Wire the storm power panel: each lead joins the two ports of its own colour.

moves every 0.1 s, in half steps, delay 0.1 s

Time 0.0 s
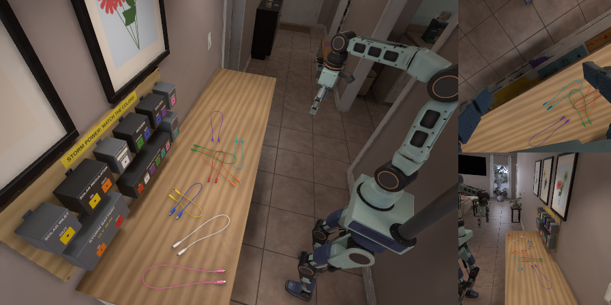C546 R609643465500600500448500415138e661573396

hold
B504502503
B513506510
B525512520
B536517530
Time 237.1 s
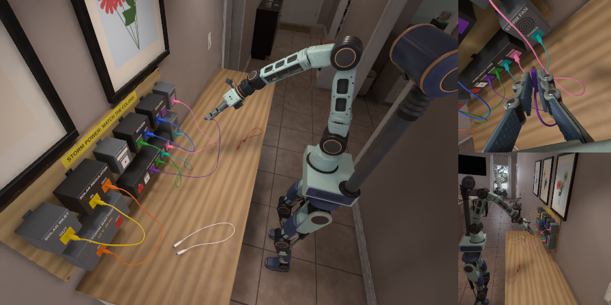C546 R486669472428570495538545580010e603575442

R415444455494492528500
R418458464493494522500
R420476474495496516500
R419494486499498510500e450524529
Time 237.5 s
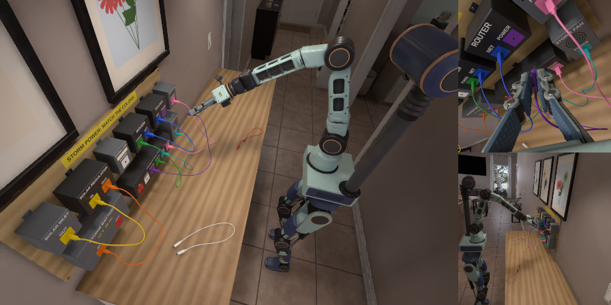C546 R466656461416553486522556579010e594578446

R420506494
R440510501
R472506500
hold
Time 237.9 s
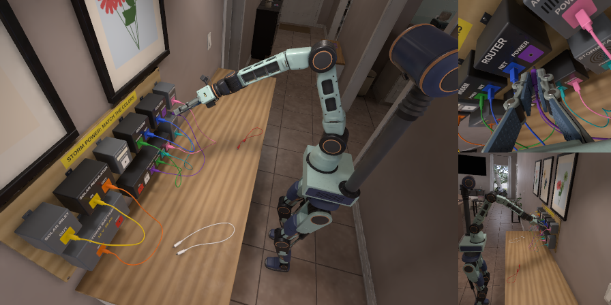C546 R451657460415550485520557580010e585582450

hold
hold
hold
hold
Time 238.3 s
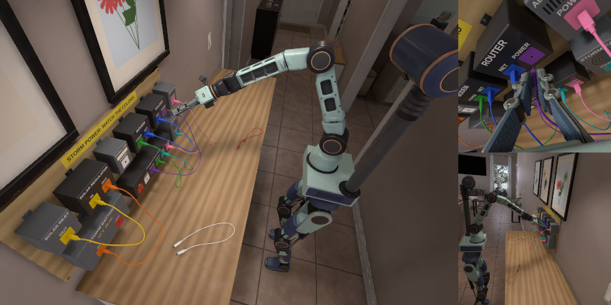C546 R451657460415550486520557580010e585582450

R500502502
R500502502
hold
hold
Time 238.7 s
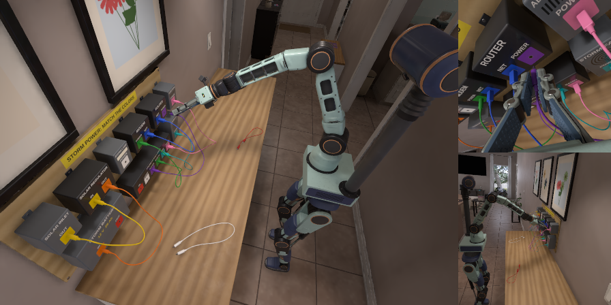C546 R451657460415550486520557580010e585582450

hold
hold
hold
hold
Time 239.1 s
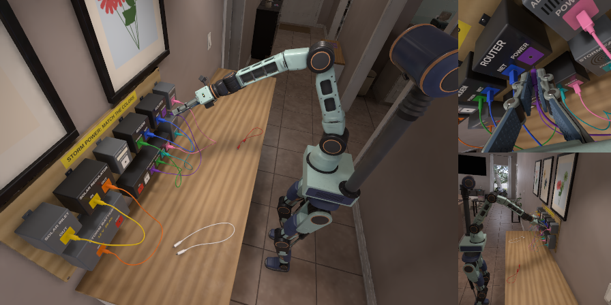C546 R451657460415550486520557580010e585582450

hold
hold
hold
hold
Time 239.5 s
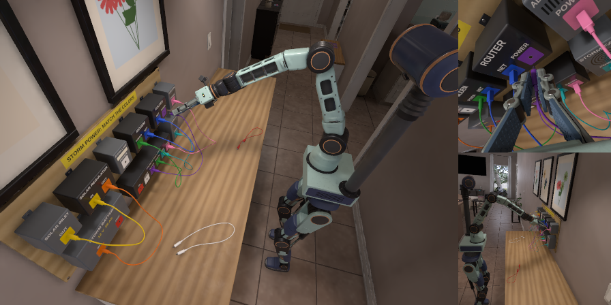C546 R451657460415550486520557580010e585582450

R486500503500498502500
R472502506500496502500
R474504505
R484500503
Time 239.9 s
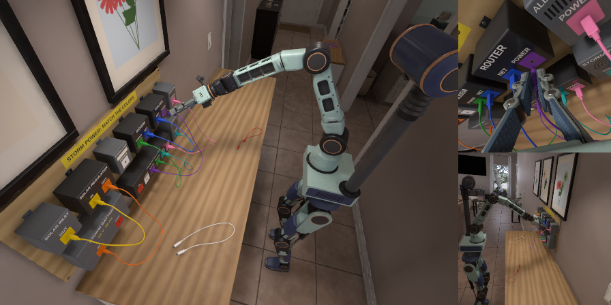C546 R447658461415550484518557580010e582584451

R490496503
R488500505
R486502505
R486500505
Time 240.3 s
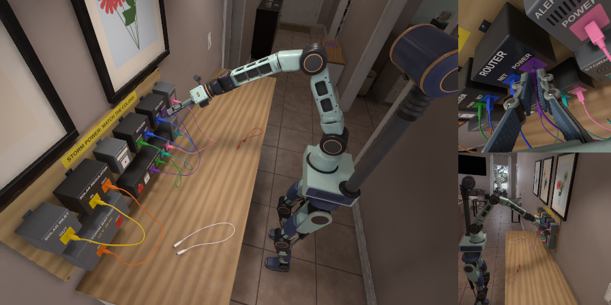C546 R445658462415550484518557580010e580586452

R482500505
R480500505
R476500505
R472502508
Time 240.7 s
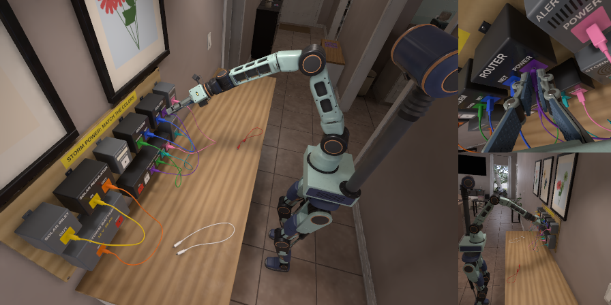C546 R444657462415550483518557580010e579586452

R472502508500502504500
hold
hold
hold
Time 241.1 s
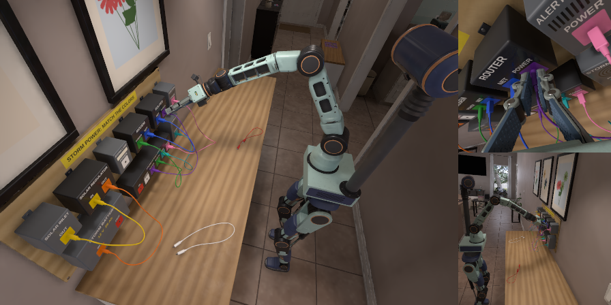C546 R443657462415550483518557580010e578587452

hold
hold
hold
hold
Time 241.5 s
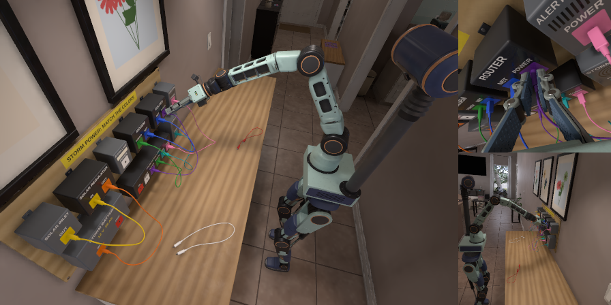C546 R443657462415550483518557580010e578587452

hold
R490500503
R498500500500502502519
R500500500
hold
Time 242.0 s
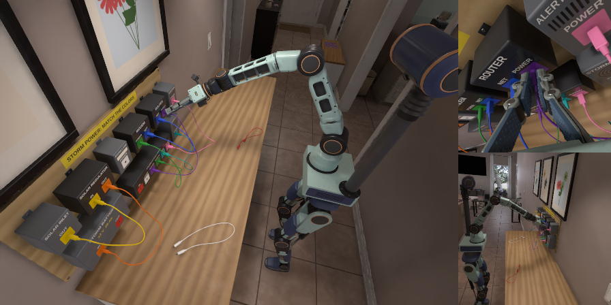C546 R443657462415550483518557580011e579586452

hold
R500500500
hold
R504498500
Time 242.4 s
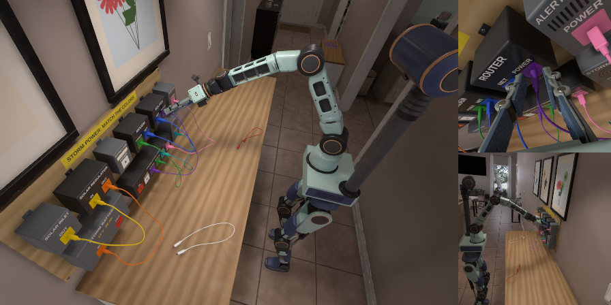C546 R443658462415549484518558580030e579586452

R526488501
R552478503
R578478504502498502500
R592490505504492502500
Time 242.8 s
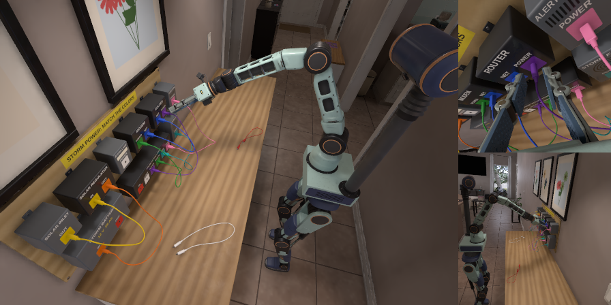C546 R454654463414549484517557580030e588581450

R589522517508480504500
R580552532510468507500
R573570544513462509500
R571574546515460511500
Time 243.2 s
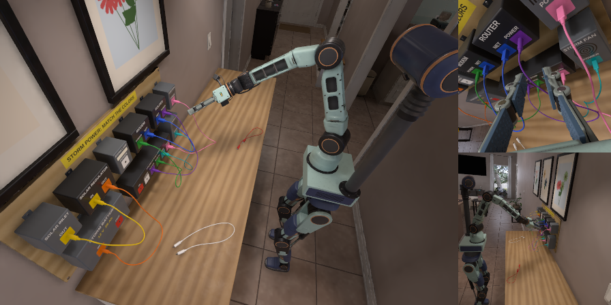C546 R472663469416546470497551586030e593581455

R573576544515458511500
R571576544515458511500
R573576544515458509500
R573576544515458509500
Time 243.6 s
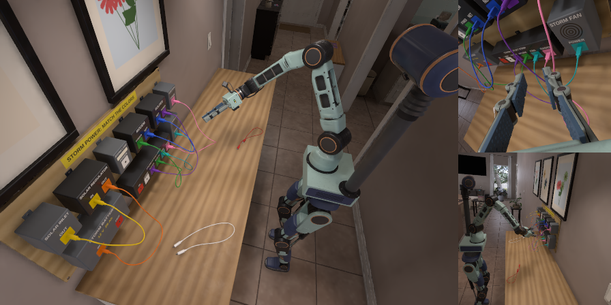C546 R487679478425543450466539586030e588589471

R573574544515458511500
R573576544515460511500
R571574544517460511500
R571572544517460511500
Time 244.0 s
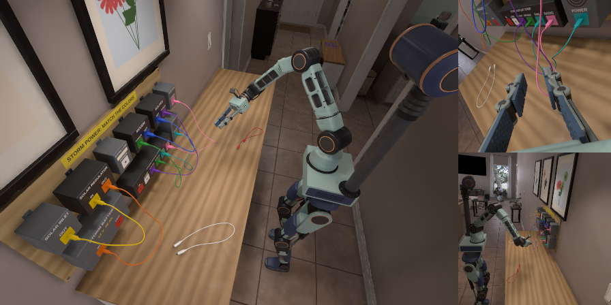C546 R503695488439544434438525574030e585603487

R573574544515460509500
R571574544515460509500
R571574544517460511500
R570572542515460511500
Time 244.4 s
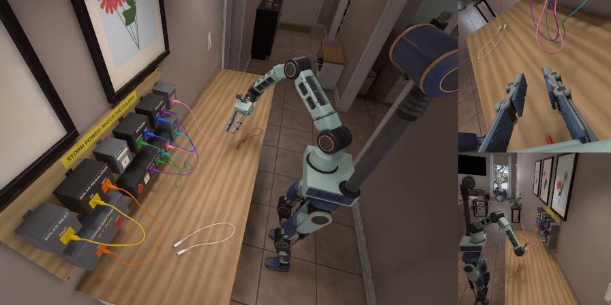C546 R519712498457548423416511553030e583618499

R568574540515462509500
R560576537515466509500
R539574524508478506500
R519572511504490502500
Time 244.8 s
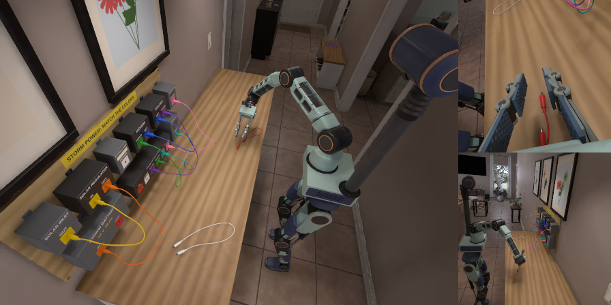C546 R532728506473552419405501532030e582633506

R504544502
hold
hold
hold
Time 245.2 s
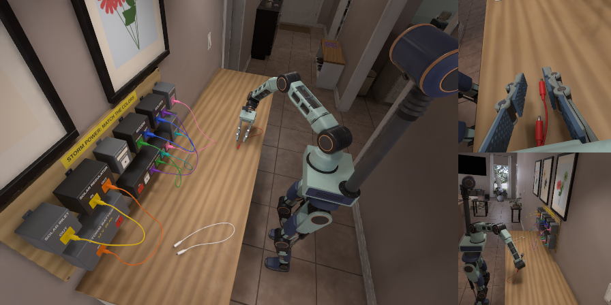C546 R533734506474553419405501531030e582637507

hold
hold
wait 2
R494520494500504500500
R489540491500510502500
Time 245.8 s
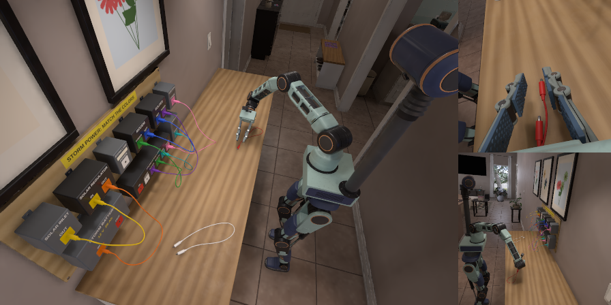C546 R532734506474553420405501532030e582637507

R493546490
R498540498
R500530500
R500522500
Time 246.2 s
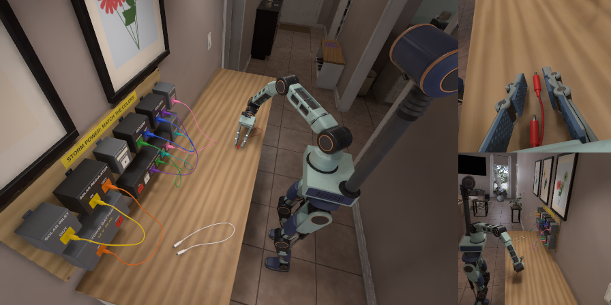C546 R531743505470553420406500535030e581642508

R500512500
hold
hold
R500504500502500500470
hold
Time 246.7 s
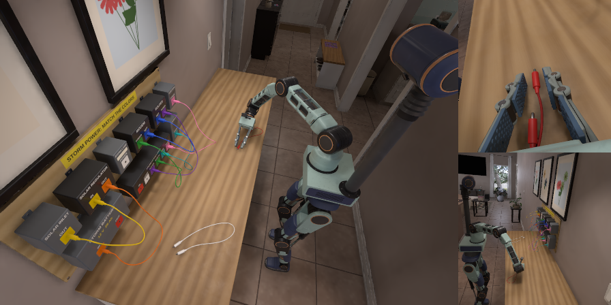C546 R531745505470553420406500535029e581645509

hold
hold
hold
hold
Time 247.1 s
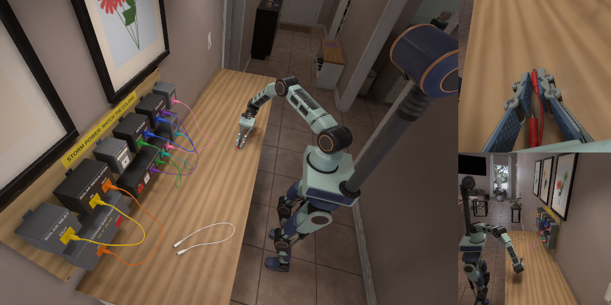C546 R531745505470553421406500535011e581645508

hold
hold
R498486500
R498458498502502498500
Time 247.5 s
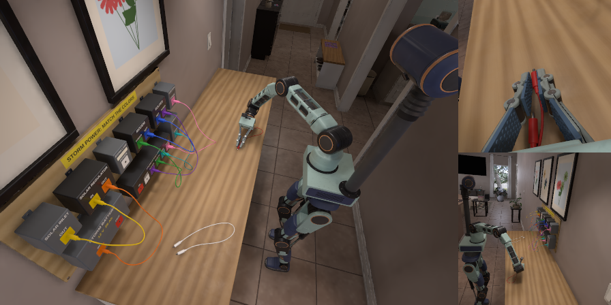C546 R531744505470553421406500535010e581643508

R497438486506508496500
R496436468513518489500
R493440452519528483500
R493444440525534481500
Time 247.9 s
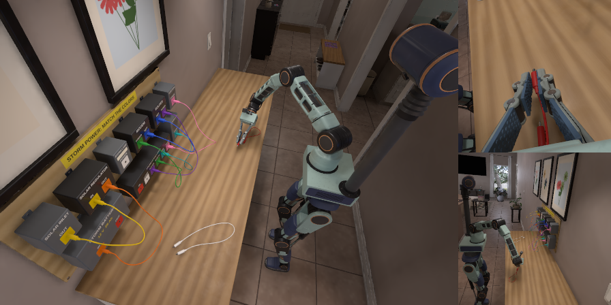C546 R530731499464563431412502548010e583620499

R494448432529536478500
R494448428529538476500
R494448430527538476500
R496450432527538476500
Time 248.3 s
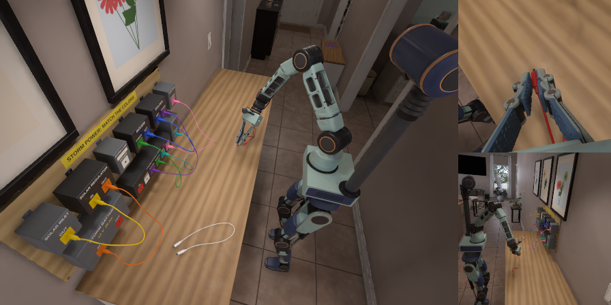C546 R529719483459582459431502572010e587591473

R497462450521530483500
R499480476
R500496498500502498500
hold
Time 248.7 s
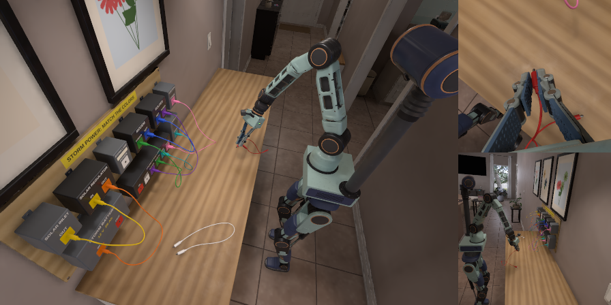C546 R529714477461588472442500581010e591582459

hold
R500500498
hold
hold
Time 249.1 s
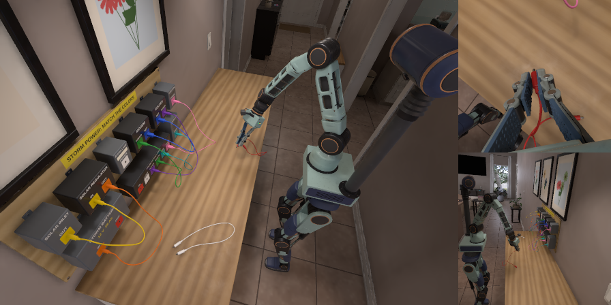C546 R529715477461588472442500581010e591583459

R466492466508512502500
R432484432514522505500
R421480416520524507500
R428480422520522507500
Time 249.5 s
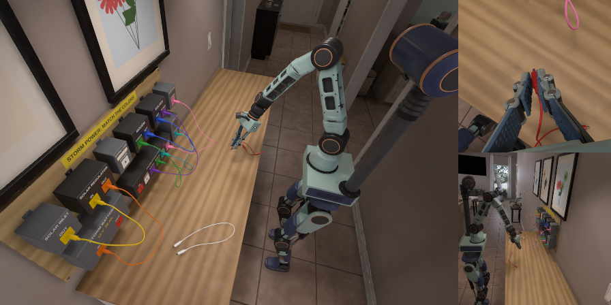C546 R517712465456589485452491587010e592579449

R436482423523516509500
R442484423527508511500
R452488427531498510500
R456488428533490510500
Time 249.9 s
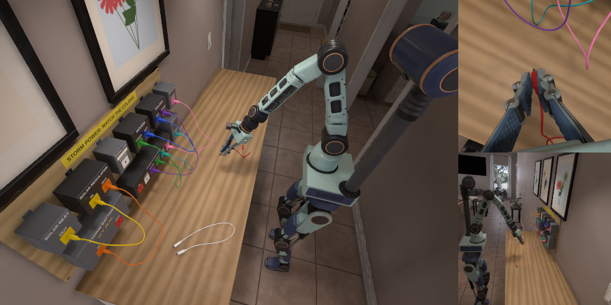C546 R505709448450586506459470586010e590578436

R460490426537486512500e480506437
R460490420543484512500e474512435
R457490414545482512500e469520438
R459492412547480511500e462526434
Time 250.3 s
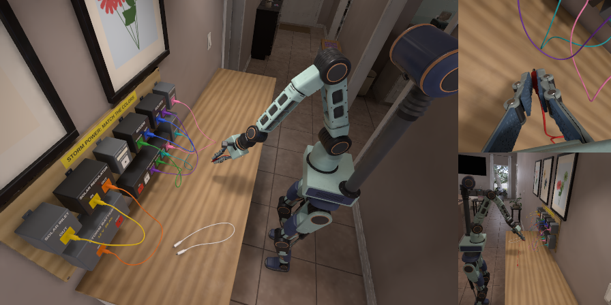C546 R497707434443579523455446571010e586580426

R466492430537482512500
R484496467518490507500
R496498494
hold
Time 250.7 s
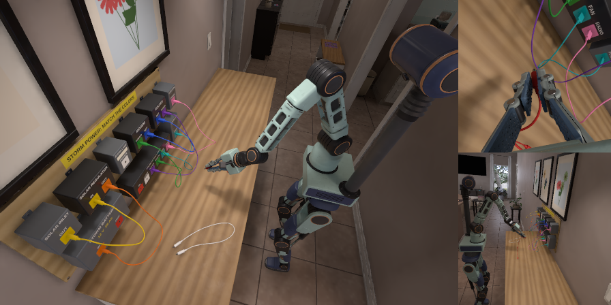C546 R491706422435568533452429552010e580584415

hold
hold
hold
hold
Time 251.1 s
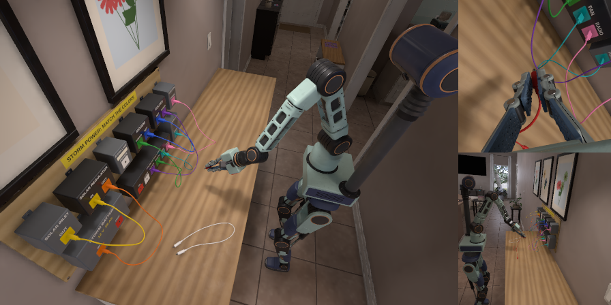C546 R491706422435569533452430553010e580584415

hold
hold
hold
R498456494513498511500
R497410486523496523500
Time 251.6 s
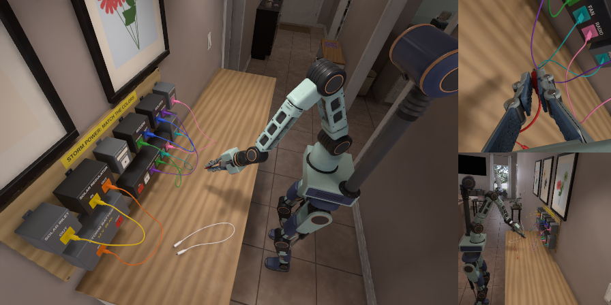C546 R491703422433565534454426550010e582583415

R499390482528494527500
R497392484530494526500
R495394484529494526500
R495394482530494526500
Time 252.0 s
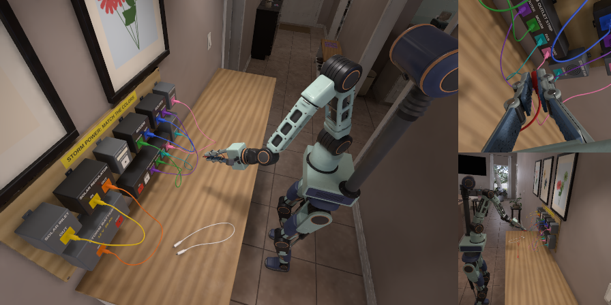C546 R491682419422546541466412533010e590580414

R497392484530494526500
R497392484530494526500
R495394484530494528500
R497402484528494527500
